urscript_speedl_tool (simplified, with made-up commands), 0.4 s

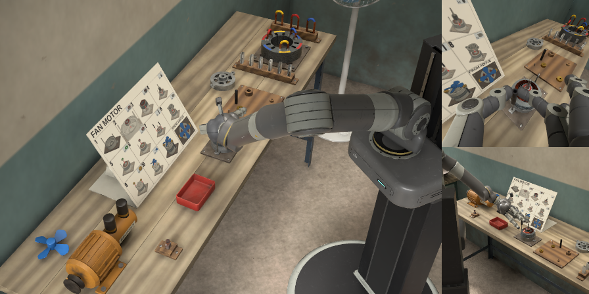R -18 1292 1505, -18 56 81, 97 -4 24, 6, tips 0 -16 175, 30 98 176, 0 13 177, -30 102 174. Base. Camera 1442, 0 68 73, 100 1 0

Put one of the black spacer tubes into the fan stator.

speedl(in_tool([-0.008, 0.001, 0.004, 0.00, 0.00, 0.00]), a=5)
rq_move(255)
set_thumb([0.000, 0.000, 0.000])
set_index([0.000, 0.000, 0.000])
set_middle([0.000, 0.000, 0.000])
set_ring([0.000, 0.000, 0.000])
set_base([0.000, 0.000, 0.000])
